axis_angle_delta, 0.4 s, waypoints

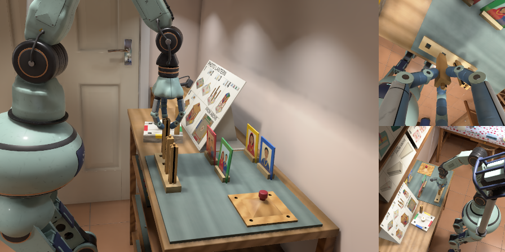R 331 -86 163, 0 0 -100, 2 -100 0, 17, tips 0 -15 145, 15 8 146, -16 8 146. Base. Camera 127 -1054 533, 26 90 -35, 97 -25 6

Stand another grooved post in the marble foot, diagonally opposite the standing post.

position: 0.2 8.0 3.3; rotation: 0.01 0.01 1.00 19.5; gripper: 0.3; thumb: 0.0 0.5 -0.2; index: -1.3 -0.3 -0.6; middle: 1.2 -0.4 -0.5
